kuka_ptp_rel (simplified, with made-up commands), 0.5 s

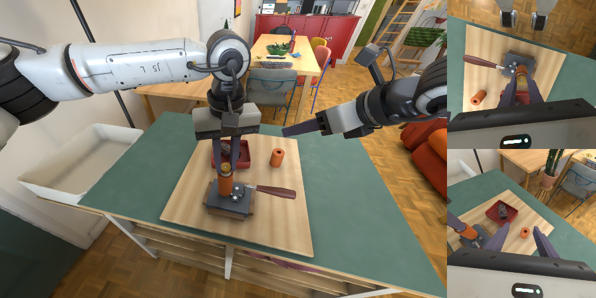R joints 97 65 -84 125 -105 61 36, 520 -182 240, 62 33 -71, 48 -88 0, 66. L joints 102 15 -90 93 -78 93 -88, 428 11 178, 0 0 -100, -24 97 0, 27. Torso joints 311. Base. Camera 152 4 504, 72 3 -69, 5 -100 0

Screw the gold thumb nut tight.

L: PTP_REL {A1 -0.42, A2 0.00, A3 0.49, A4 -0.01, A5 -0.36, A6 0.38, A7 -7.52}
L: GRIP(55.5)
